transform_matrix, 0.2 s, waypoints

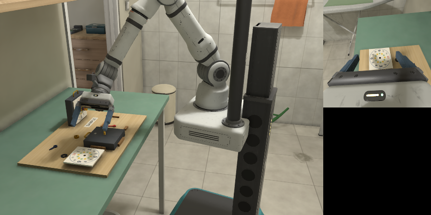R 350 505 138, -14 76 -64, 98 20 2, 110. Camera -309 1289 626, 40 -83 -39, -90 -43 -1
matrix: -0.140 0.980 -0.140 0.350 0.620 0.197 0.760 0.505 0.772 0.020 -0.635 0.138; gripper: 0.110

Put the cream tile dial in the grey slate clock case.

matrix: -0.145 0.975 -0.169 0.349 0.626 0.223 0.747 0.525 0.766 0.003 -0.642 0.112
